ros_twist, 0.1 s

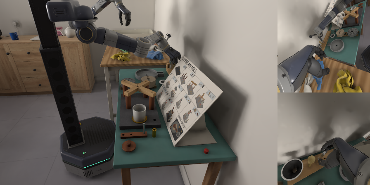R 702 -174 854, 30 9 -95, 43 -90 5, 29, tips 15 25 124, 24 69 126, 6 68 125, -10 40 66, -21 39 60. L 441 207 1100, 0 0 -100, -45 89 0, 40, tips 15 -19 124, 24 -74 125, 7 -74 125, -10 -40 66, -21 -39 60. Base. Camera -42 -1138 1301, 35 78 -51, 91 -41 -1

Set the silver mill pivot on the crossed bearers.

right_twist: {linear: {x: 0.000, y: 0.000, z: 0.000}, angular: {x: 0.00, y: 0.00, z: 0.00}}
right_gripper: {position: 0.023}
right_thumb: {thumb_x: 0.000, thumb_y: 0.055, thumb_z: -0.003}
right_index: {index_x: 0.000, index_y: -0.060, index_z: 0.000}
right_middle: {middle_x: 0.000, middle_y: -0.047, middle_z: -0.003}
right_ring: {ring_x: 0.000, ring_y: 0.000, ring_z: 0.000}
right_little: {little_x: 0.000, little_y: 0.000, little_z: 0.000}
left_twist: {linear: {x: 0.000, y: 0.000, z: 0.000}, angular: {x: 0.00, y: 0.00, z: 0.00}}
left_gripper: {position: 0.040}
left_thumb: {thumb_x: 0.000, thumb_y: 0.000, thumb_z: 0.000}
left_index: {index_x: 0.000, index_y: 0.000, index_z: 0.000}
left_middle: {middle_x: 0.000, middle_y: 0.000, middle_z: 0.000}
left_ring: {ring_x: 0.000, ring_y: 0.000, ring_z: 0.000}
left_little: {little_x: 0.000, little_y: 0.000, little_z: 0.000}
cmd_vel: {linear: {x: 0.000, y: 0.000}, angular: {z: 0.00}}
